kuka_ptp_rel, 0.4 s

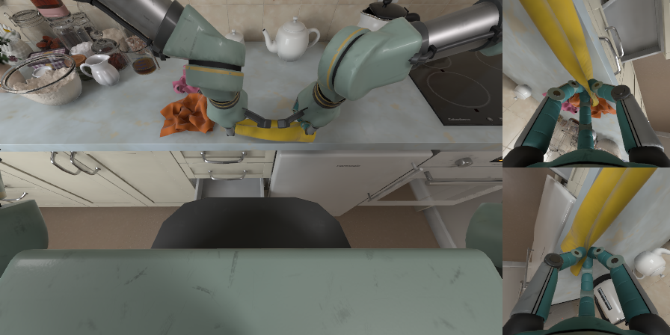R joints 115 36 -111 135 100 -89 127, 447 -144 1021, 43 0 -90, 90 0 43, 0, tips 0 -8 148, 6 5 149, -4 5 148. L joints 130 11 -127 128 -117 64 -82, 446 49 1020, 43 0 -90, -90 -1 -43, 0, tips 0 10 148, 5 -6 148, -5 -5 147. Torso joints 369. Base. Head 0 60. Camera 92 -1 1386, 50 0 -87, 0 -100 0

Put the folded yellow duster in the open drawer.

R: PTP_REL {A1 7.27, A2 -2.69, A3 2.70, A4 -7.18, A5 17.59, A6 -0.36, A7 -8.38}
R: GRIP(58.5)
L: PTP_REL {A1 5.28, A2 5.85, A3 3.25, A4 -4.44, A5 17.66, A6 3.74, A7 -19.78}
L: GRIP(52.7)
